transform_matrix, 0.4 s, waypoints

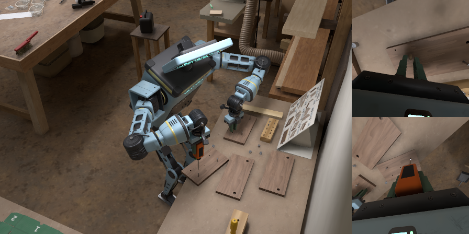R 403 -270 1017, 0 0 -100, -26 -96 0, 42. L 367 121 828, 0 0 -100, 25 97 0, 17. Base. Camera 1113 -1189 2312, -50 54 -68, 77 64 -5
right matrix: 0.965 -0.264 0.000 0.403 -0.264 -0.965 -0.004 -0.270 0.001 0.004 -1.000 1.017; gripper: 0.042
left matrix: -0.967 0.254 0.003 0.367 0.254 0.967 0.003 0.121 -0.002 0.003 -1.000 0.828; gripper: 0.017
base: 0.000 0.000 0.000

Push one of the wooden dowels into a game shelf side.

right matrix: 0.965 -0.264 0.000 0.403 -0.264 -0.965 -0.004 -0.270 0.001 0.004 -1.000 1.018; gripper: 0.032
left matrix: -0.967 0.254 0.003 0.366 0.254 0.967 0.003 0.123 -0.002 0.004 -1.000 0.845
